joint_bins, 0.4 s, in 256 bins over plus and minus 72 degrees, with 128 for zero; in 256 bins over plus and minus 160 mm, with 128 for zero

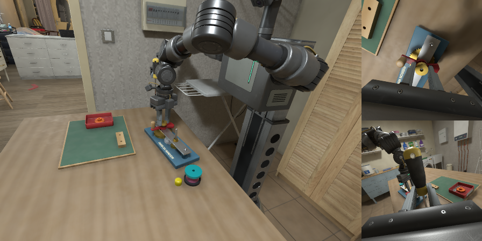R joints 83 78 -111 126 14 16 -108, 478 -233 216, 45 89 -5, 89 -45 0, 26. L joints 109 3 -115 97 -64 16 119, 498 36 87, 0 0 -100, -91 -43 0, 31. Torso joints 706. Base. Camera 672 700 462, -32 -82 -47, -95 32 8

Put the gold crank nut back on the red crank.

128 128 128 128 128 128 128 0 135 125 117 130 141 133 51 0 127 128 128 128
